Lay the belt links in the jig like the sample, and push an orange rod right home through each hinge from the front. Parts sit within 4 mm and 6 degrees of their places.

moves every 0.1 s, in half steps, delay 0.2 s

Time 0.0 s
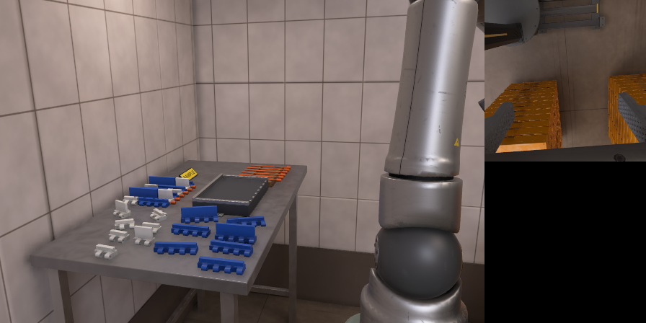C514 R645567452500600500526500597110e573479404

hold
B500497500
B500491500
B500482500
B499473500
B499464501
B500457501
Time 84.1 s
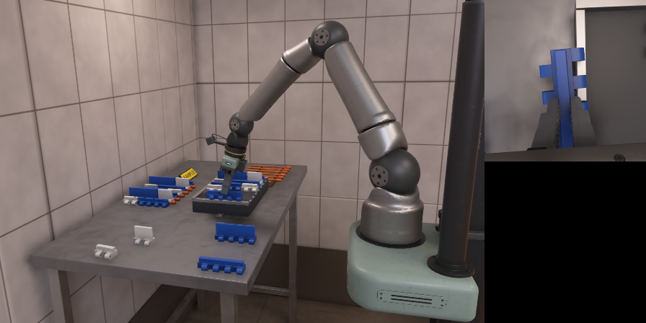C514 R487609573475597505522500598011e560493534

R541500587500504500500e524518540
R531502583500504500500
R517506564502504500500
R501510541
R496506519
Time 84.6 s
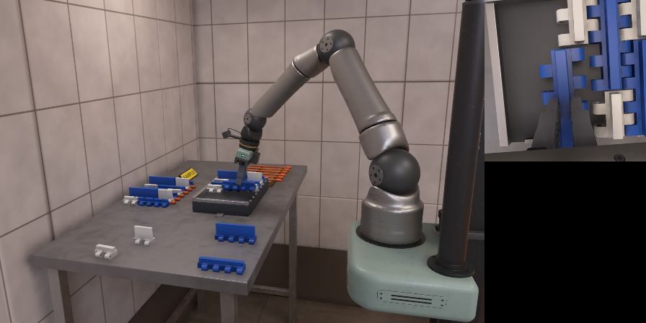C514 R497609597475597506526501596011e567498546

hold
R500498500
hold
hold
R500502498498500500500
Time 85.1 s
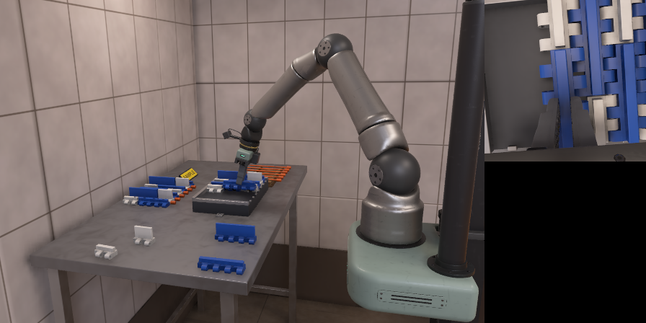C514 R497610601475597507527500596011e567500549

R498506499
R498512500
R498516500
R498518500
R500516500
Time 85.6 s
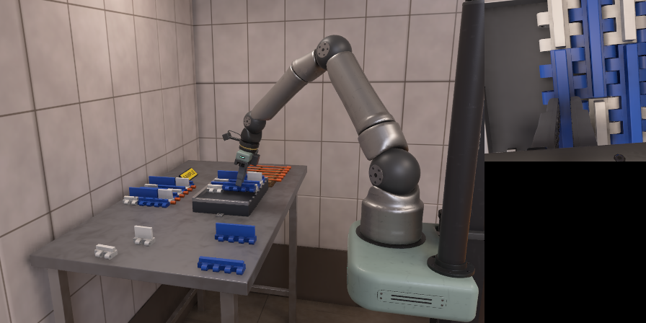C514 R496612601475597506527501596011e566501549

R500508500
hold
hold
hold
R500500500500500500517
hold
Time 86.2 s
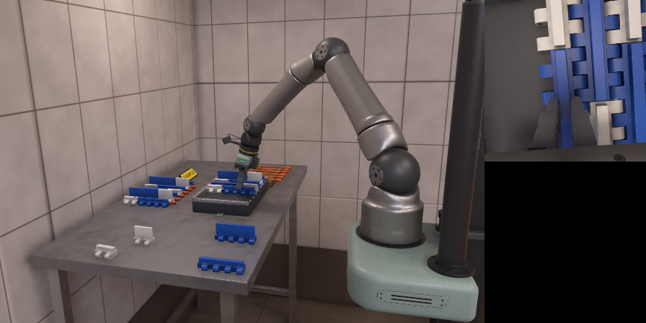C514 R496615601475597506527501596011e565503551

hold
hold
R501490496
R499474488
R500466465
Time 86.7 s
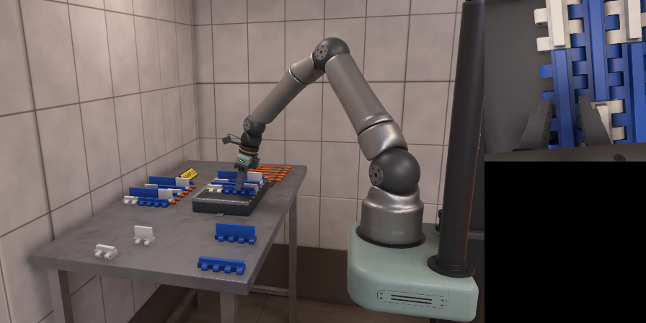C514 R496615601475597506527501596028e565503551

R500470430
R500480403
R500494395
R500504393
R500508393
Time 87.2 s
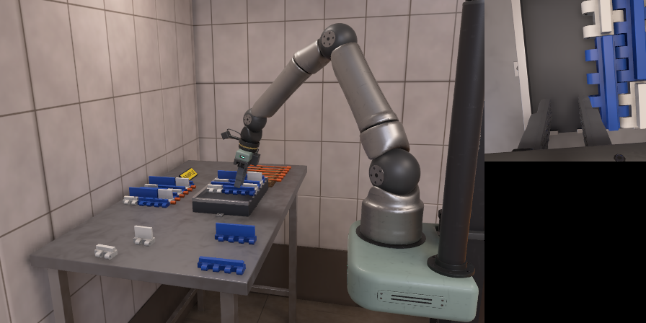C514 R496608583475597506527501596028e567494540

R500508393500498500500
R500508393
R500510393
R498510394
R499510398
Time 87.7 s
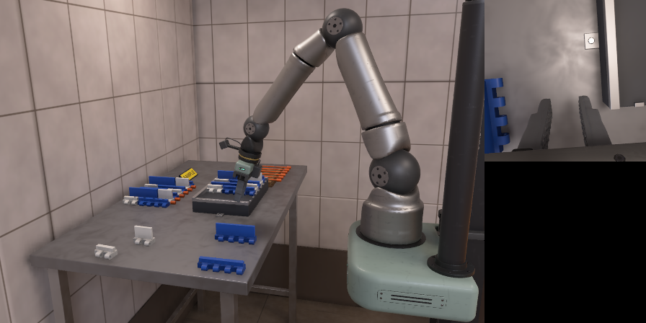C514 R496610553475597507526500596028e566487524

R500510402
R502512418
R501516440
R500512465
R499506486
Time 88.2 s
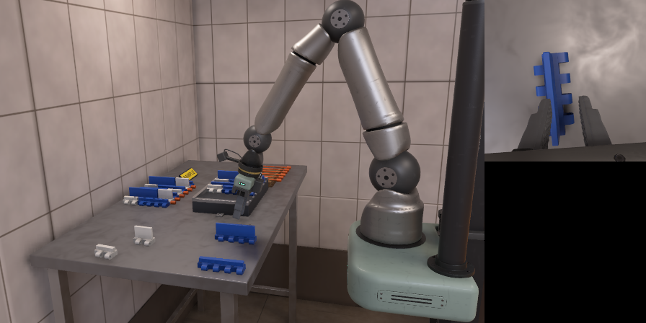C514 R496613528475597507526500596028e563483511

hold
hold
hold
R496514501502498500500
R493530504
R490534502
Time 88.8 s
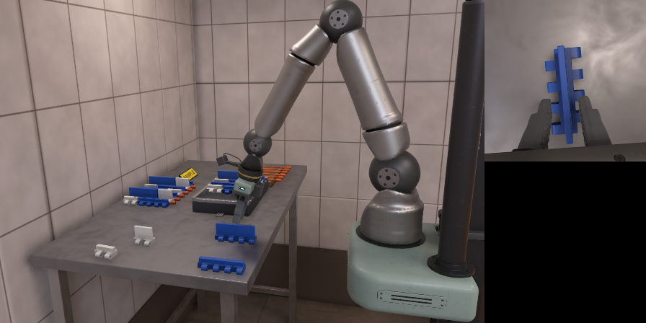C514 R496614525475597506526501597028e561483509

R495528503
R496516501
R498506500
hold
hold
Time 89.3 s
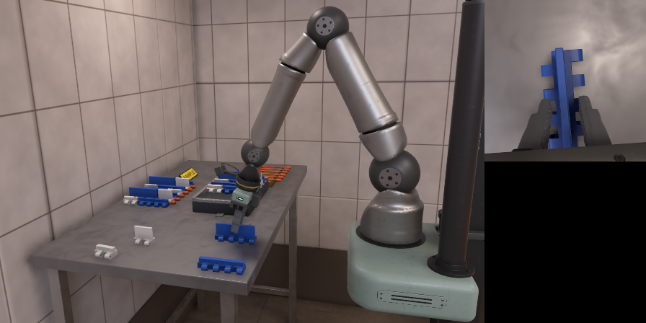C514 R495622525475597507525500597028e554487510

R500500500500500500472
hold
hold
hold
R499490504
R498474511
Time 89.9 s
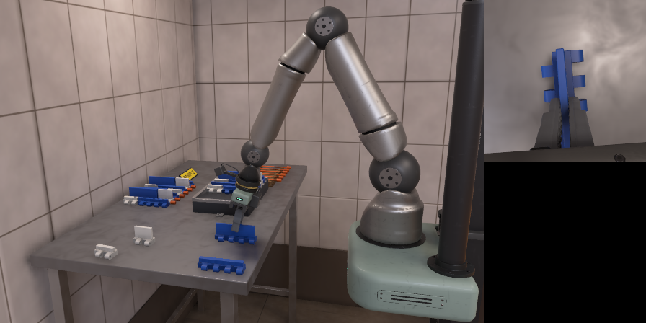C514 R494622525475597507525500597007e553487510

R495462532
R488456564
R485462588
R484472598
R483478603
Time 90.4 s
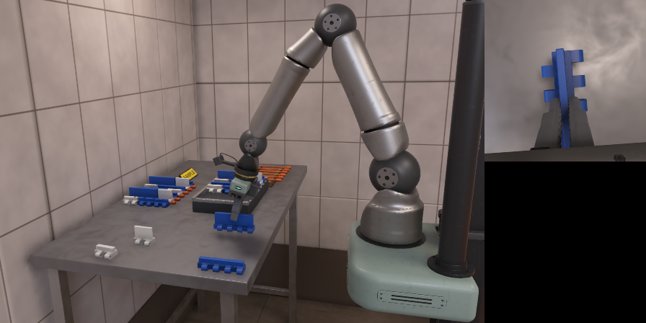C514 R493614533475597507525500597007e560485514

R483480603
R483482603500502500500
R483482603e502524555
R483482603
R485482602
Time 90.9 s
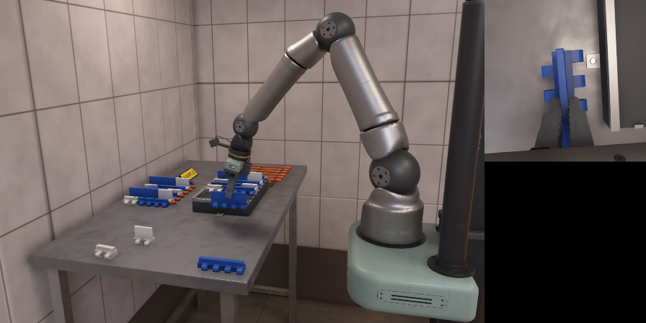C514 R488608561475597506526500597007e562489527

R479488597
R476496592
R476506575
R478514548
R483514524
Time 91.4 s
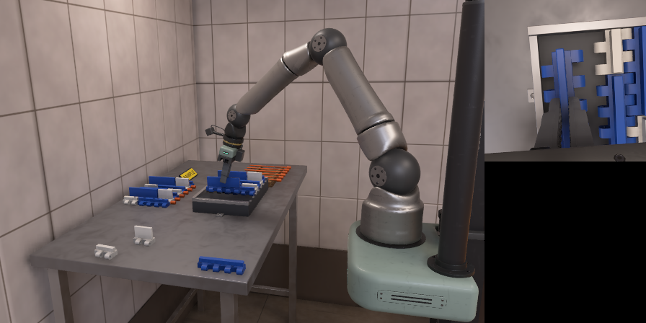C514 R483604589476597506526500597007e560498542

R492508508
hold
hold
hold
R500502498502502500500
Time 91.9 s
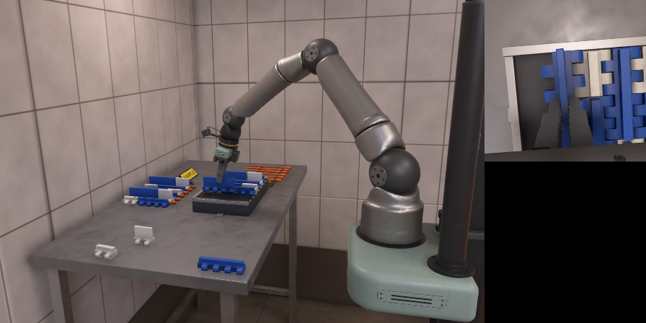C514 R479607596475597507526500597007e557503547

R500506498502504501500
R500512498
R500516500
R500518500
R500514500
R500508500
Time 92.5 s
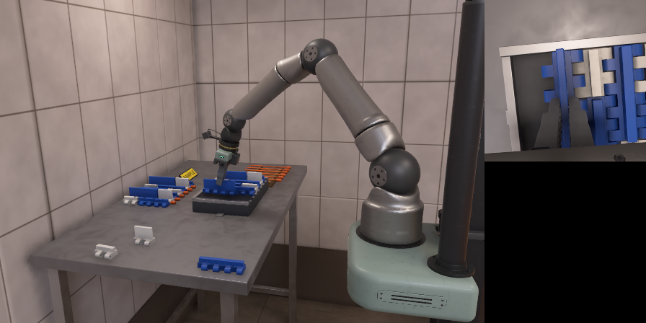C514 R479610596475596508528499596007e556504547

hold
hold
R500500500500500500521
hold
hold
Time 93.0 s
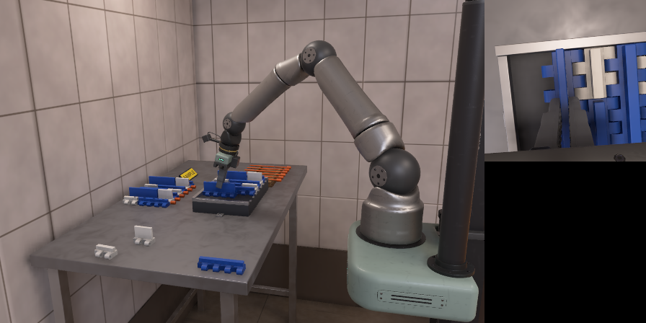C514 R479612596475597508528499596007e555505548

hold
R500490500
R500470500
R495444495
R489420486
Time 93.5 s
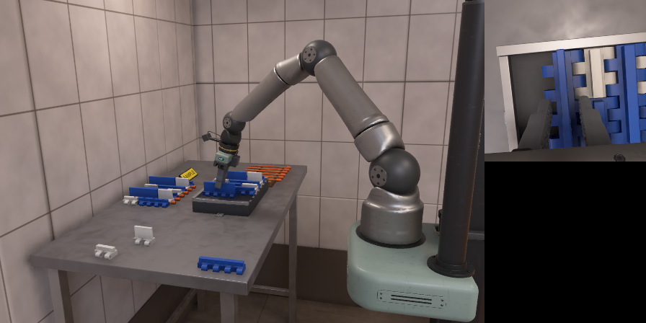C514 R479610596475597508528499596028e555504547

R475420465
R459446438
R447480422
R443508415500502498500
R441524415
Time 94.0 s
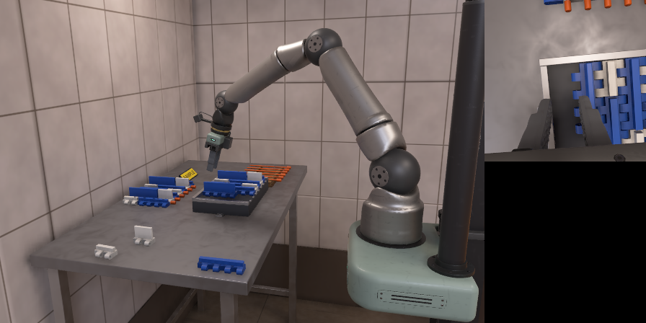C514 R472593585475596508528499596028e557497538

R441530413498502500500
R443530415
R443530413500502500500e457514475
R441530413
R441530415
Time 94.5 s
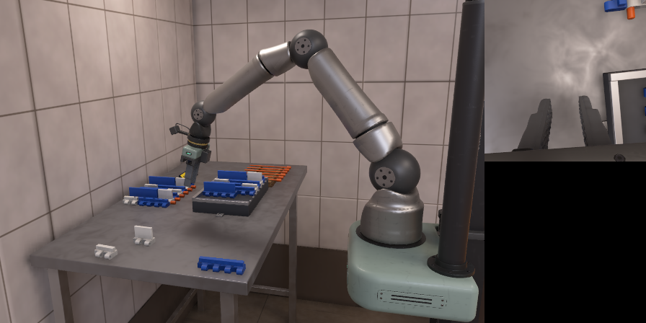C514 R456600561476597508529500596028e546498530

R443528415
R443528415500502500500
R444530416
R445530420
R454528435
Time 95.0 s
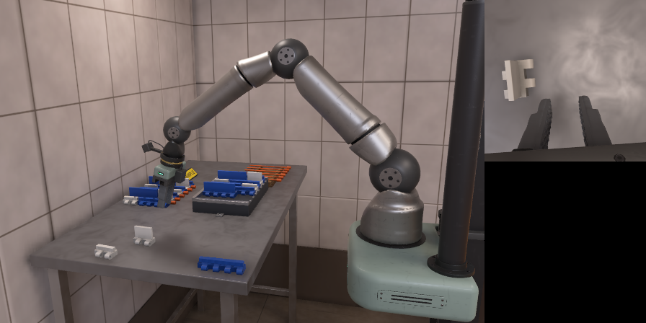C514 R440608537476597508531499595028e532504520

R469526454498502500500
R484518473
R493508489
hold
hold
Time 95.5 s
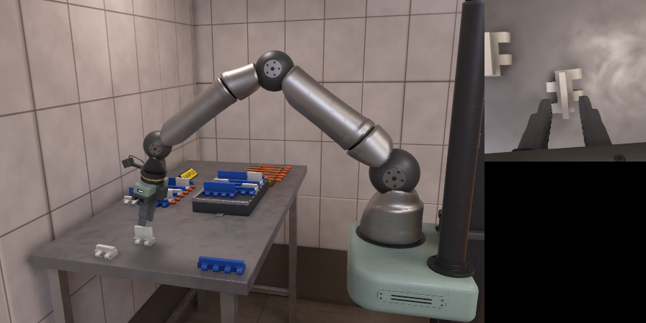C514 R431615523476597508532500595028e522511513

R497514503500498502500
R495528503
R493532504
R494526501
R496516501
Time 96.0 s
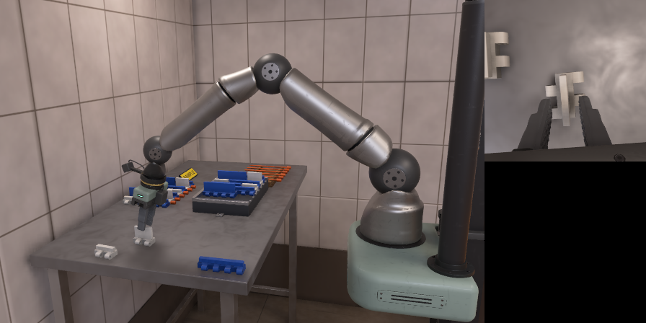C514 R430619524475597508531500595028e521513513

R498508500
R498502500
hold
hold
R500500500502500500472
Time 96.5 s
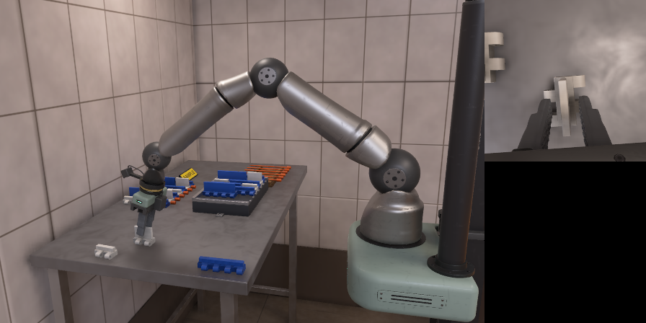C514 R429622524475597508531500595028e519515514

hold
hold
hold
R500496500
R502482500
R505462505
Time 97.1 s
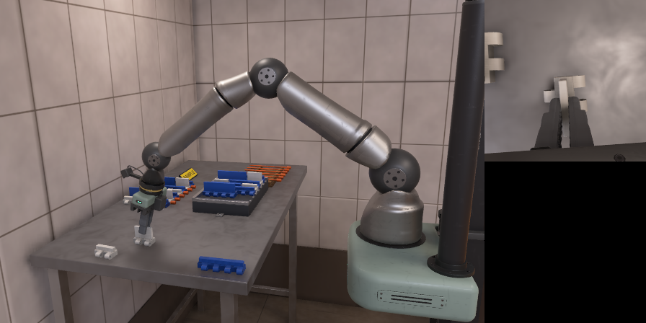C514 R429622524475597509531499595007e519515513

R520442516
R536430531
R554438547
R566454557498498500500
R574470561
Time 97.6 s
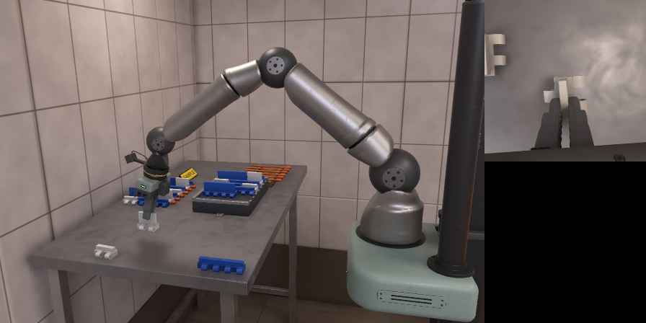C514 R433610528475596509531499595007e526508514

R576478564
R576482564
R576484564
R574484565500498500500
R574482565e557478526
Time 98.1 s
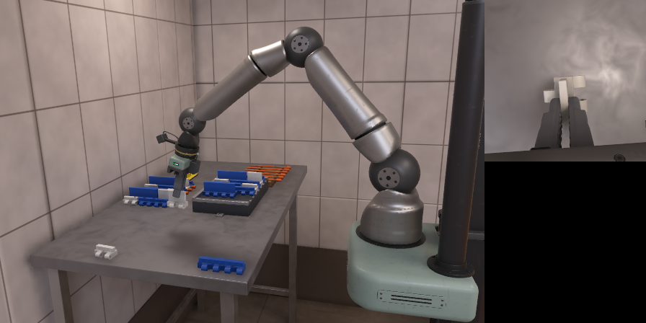C514 R453601545475596508530500595007e543496521

R577482566500498498500
R577482566
R576484563
R578482564500498500500
R577482566
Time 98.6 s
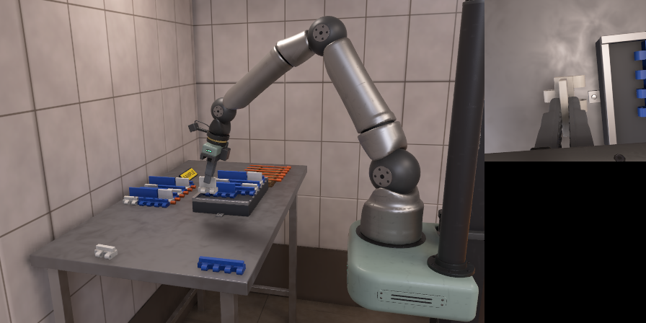C514 R475596563475597507528500596007e558490527

R574486565
R568500564
R561518560
R542544548502498500500
R522560532
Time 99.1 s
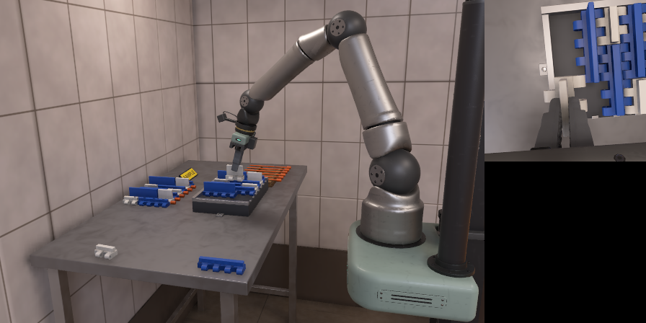C514 R494592580474596507528500596007e570487530

R506556519
R498542509
R496522501500500500500
hold
hold
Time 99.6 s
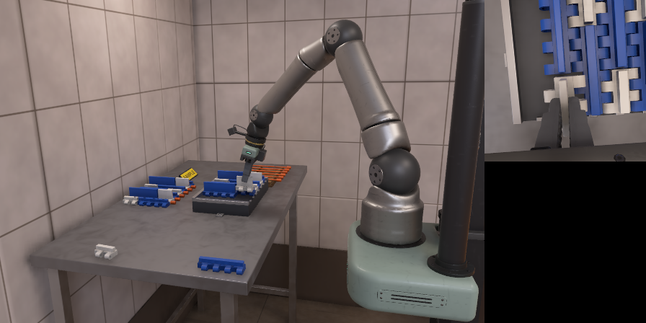C514 R501606590475596507527500596007e570493539

hold
hold
R500504502
R499508502
R496512501
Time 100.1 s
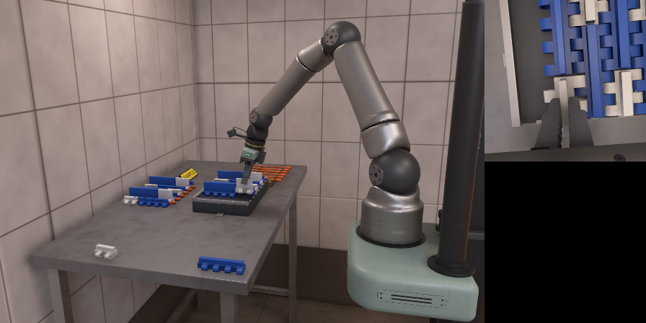C514 R501607589475596507527500596007e569493540

R498516500
R500518500
R500524500
hold
R496514501500500498500
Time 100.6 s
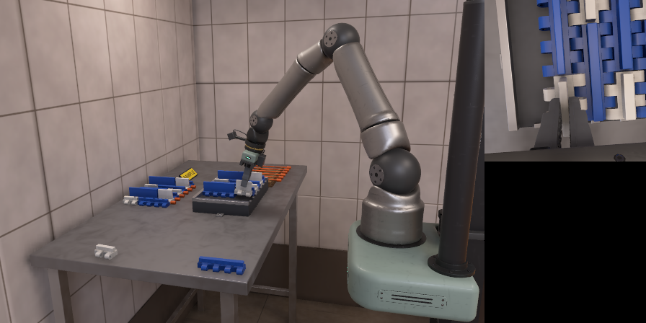C514 R501610590474596508527500596008e569494541

R496512501
hold
hold
R496508501499500496500
R496504501498500490500
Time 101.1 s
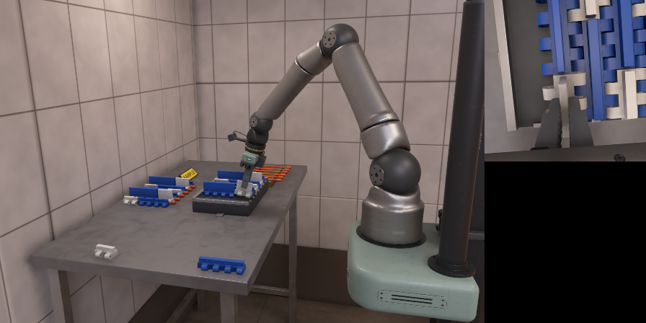C514 R501610590475596507527500596007e568494541

R496500501497498488500
R498496500497498488500
R500494500497500488500
R500490500497500488500
R500490500497498488500
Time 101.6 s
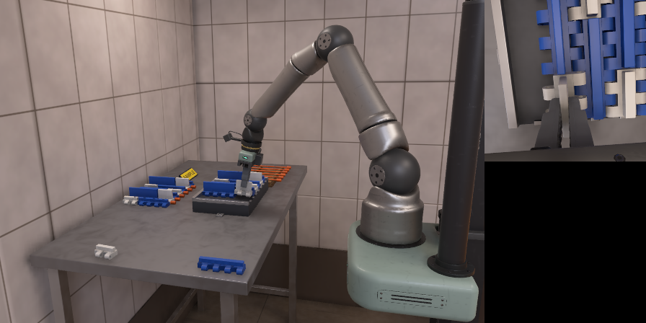C514 R501610590483598505527500596007e565495541

R500492500496498491500
R500500500
R500506500
R500512498
R500516500
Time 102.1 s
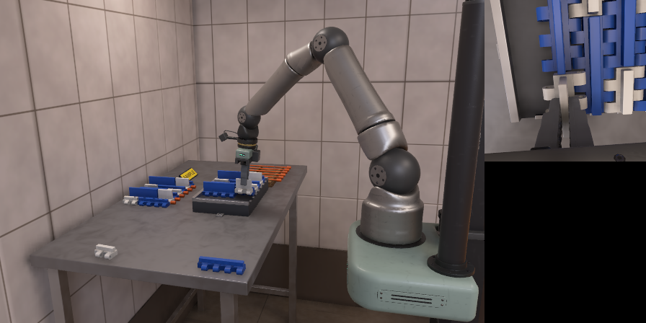C514 R501608590491600502526500597007e562496541

R500518500
R500516500
hold
hold
hold
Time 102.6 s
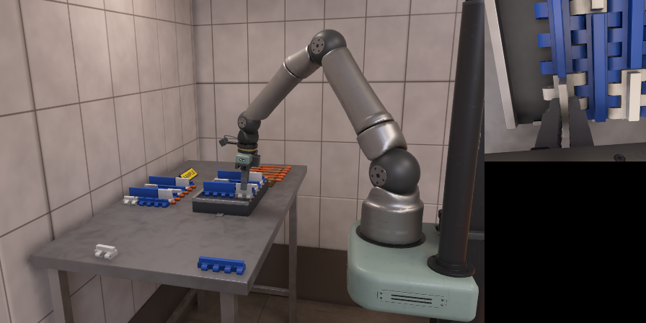C514 R501612590491600502526500597007e561498542

R500502500500500500521
hold
hold
hold
R500488500
R500468500
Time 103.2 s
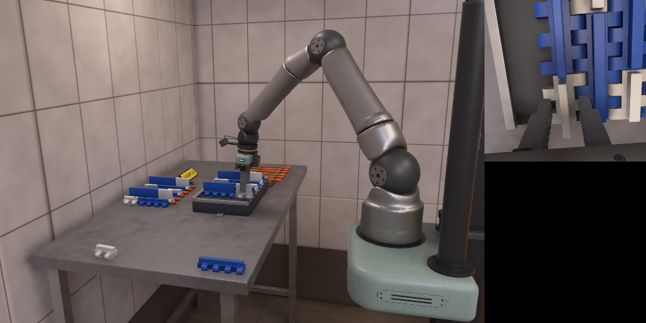C514 R501613590491600502526500597028e560498542

R497444497
R487418489
R469418470500502502500
R445442447e498482466
R429476432500502502500
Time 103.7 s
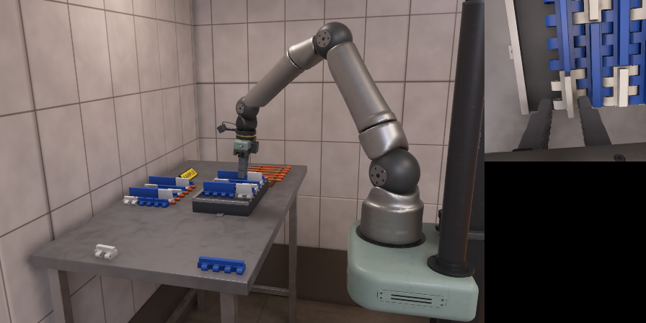C514 R499598588490599503526500597028e563493537

R424504427501504504500
R423518425501504506500
R423524425
R423524425501502504500
R421524426501504504500
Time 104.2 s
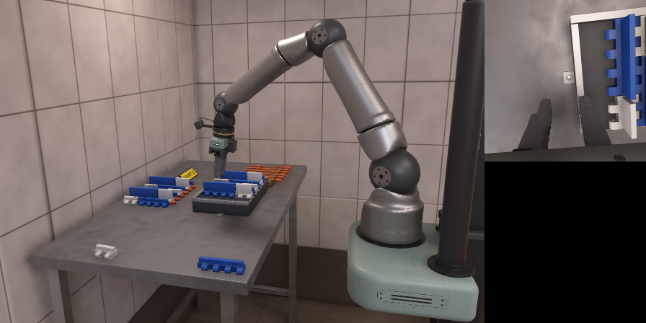C514 R479595569487599504529500596028e557492530

R424522427501504506500
R424524427
R423524425501502504500
R421524426503502505500
R423522425503502505500
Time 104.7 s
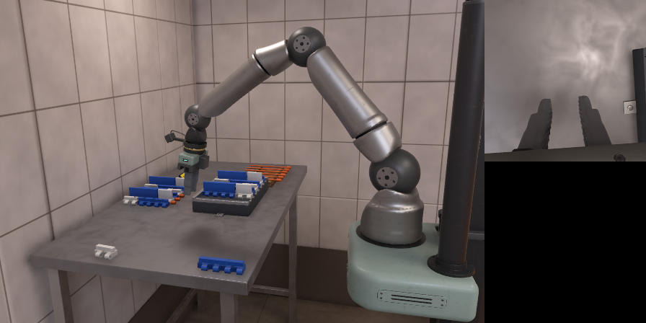C514 R457602548484599505532500595028e543497524

R424522427501504504500
R424524427501504504500
R423524425501502506500
R423522425501502506500e447546467
R424522427501502504500e447552467
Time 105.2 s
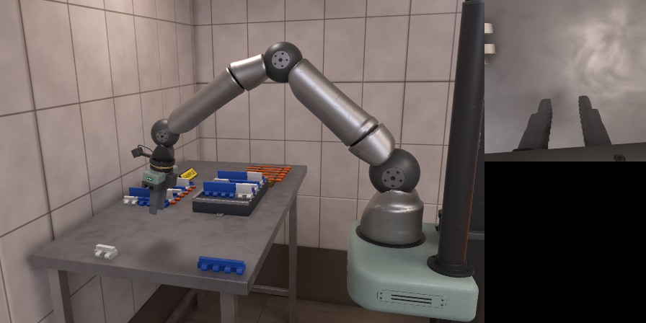C514 R436609527480598508534500594028e527506515

R425524431501502504500
R426524437503502503500
R433524452501502504500
R448522471501502504500
R469514489
